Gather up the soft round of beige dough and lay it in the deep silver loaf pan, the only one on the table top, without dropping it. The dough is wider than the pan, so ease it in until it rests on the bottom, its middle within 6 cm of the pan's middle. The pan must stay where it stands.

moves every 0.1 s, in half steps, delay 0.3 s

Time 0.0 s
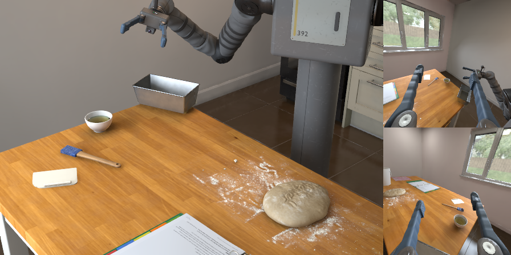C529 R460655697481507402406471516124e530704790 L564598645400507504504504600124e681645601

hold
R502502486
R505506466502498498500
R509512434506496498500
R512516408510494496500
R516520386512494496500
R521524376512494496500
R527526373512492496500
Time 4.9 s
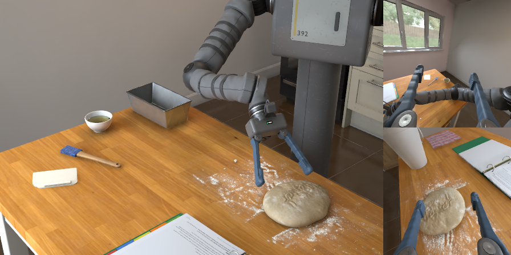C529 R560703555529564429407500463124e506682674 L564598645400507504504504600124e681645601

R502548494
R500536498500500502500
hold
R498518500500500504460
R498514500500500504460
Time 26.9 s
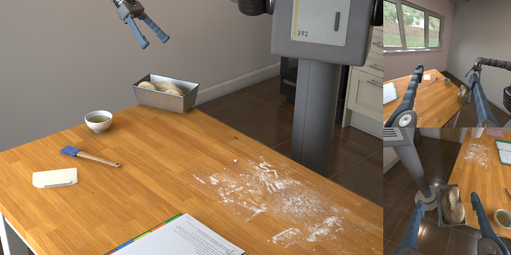C529 R470671721561566456455483412124e493616804 L564598645400507504504504600124e681645601

hold
hold
hold
hold
hold
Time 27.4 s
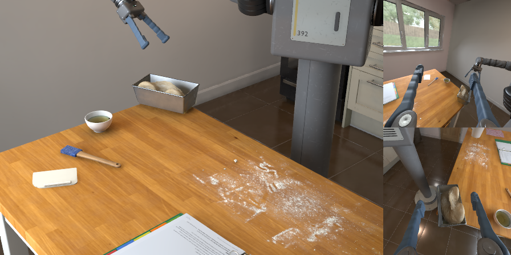C529 R470671721561566456455483412124e493616804 L564598645400507504504504600124e681645601

done
